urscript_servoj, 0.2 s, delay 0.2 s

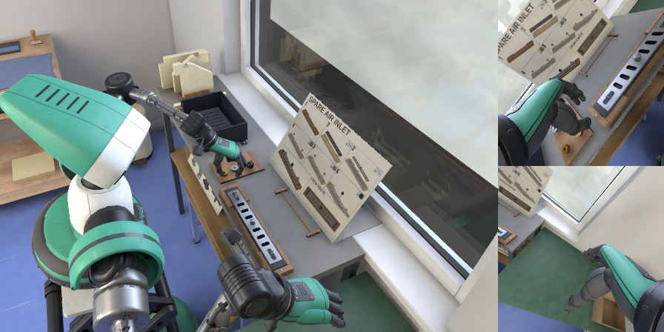R joints -55 82 119 103 96 -107 6, 329 -498 333, 0 0 -100, 100 0 0, 96, tips 15 -12 123, 21 106 124, 4 106 125, -13 107 122, -28 104 102. L joints 111 70 -98 135 67 -64 52, 442 150 85, 2 -1 -100, -94 34 -2, 35, tips 16 -21 124, 24 -72 125, 6 -71 125, -10 -41 66, -21 -40 59. Torso joints 218. Base. Camera 123 -771 981, 29 69 -67, 92 -39 0
servoj([-0.9604, 1.4271, 2.0759, 1.7900, 1.6702, -1.8723, 0.0988]) # right
rq_move(0) # right
set_thumb([0.015, -0.012, 0.123]) # right
set_index([0.021, 0.106, 0.124]) # right
set_middle([0.004, 0.106, 0.125]) # right
set_ring([-0.013, 0.107, 0.122]) # right
set_little([-0.028, 0.104, 0.102]) # right
servoj([1.9433, 1.2230, -1.7086, 2.3613, 1.1636, -1.1155, 0.9052]) # left
rq_move(161) # left
set_thumb([0.016, -0.021, 0.124]) # left
set_index([0.024, -0.072, 0.125]) # left
set_middle([0.006, -0.071, 0.125]) # left
set_ring([-0.010, -0.041, 0.066]) # left
set_little([-0.021, -0.040, 0.059]) # left
set_torso([0.218])
set_base([0.000, 0.000, 0.0000])

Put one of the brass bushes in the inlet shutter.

servoj([-0.9615, 1.4257, 2.0743, 1.7914, 1.6696, -1.8704, 0.0978]) # right
servoj([1.9049, 1.4283, -1.7089, 2.3428, 1.2736, -1.0085, 0.5713]) # left
set_thumb([0.015, -0.021, 0.124]) # left
set_index([0.024, -0.071, 0.125]) # left
set_middle([0.006, -0.072, 0.125]) # left
set_base([0.000, 0.000, 0.0001])
